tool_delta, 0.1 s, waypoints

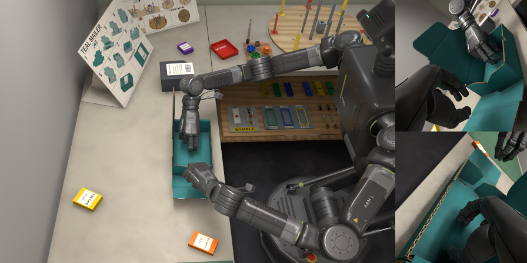R 6 1145 952, -5 100 0, 1 0 -100, 45, tips 16 16 124, 24 75 125, 6 77 126, -10 40 66, -21 39 60. L 10 1062 724, -41 86 31, 31 44 -84, 16, tips 15 -32 124, 24 -62 125, 6 -62 125, -10 -40 66, -22 -39 59. Base. Camera 1922, 2 75 66, 100 -2 0

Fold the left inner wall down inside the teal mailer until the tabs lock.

R503498511500501500498t499502500i500501501m500500500r500500501l500500500 L493534494512506486500t500500500i501500500r500501500l500500500 B501500500
